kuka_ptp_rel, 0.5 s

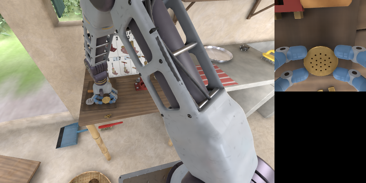R joints -27 41 106 0 32 124, 788 253 23, 1 1 -100, -11 -99 -1, 36, tips 18 -25 131, 18 27 131, -18 26 131, -18 -26 131. Torso joints 356. Camera 309 173 568, 68 -15 -72, -21 -98 0

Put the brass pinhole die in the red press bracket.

PTP_REL {A1 0.12, A2 -1.81, A3 0.01, A4 0.01, A5 1.80, A6 -0.13}
GRIP(19.7)
SET_thumb({thumb_x 0.0, thumb_y 0.0, thumb_z -1.7})
SET_index({index_x 0.0, index_y -4.6, index_z -2.5})
SET_middle({middle_x 0.0, middle_y -3.6, middle_z -2.4})
SET_ring({ring_x 0.0, ring_y 4.1, ring_z -2.4})
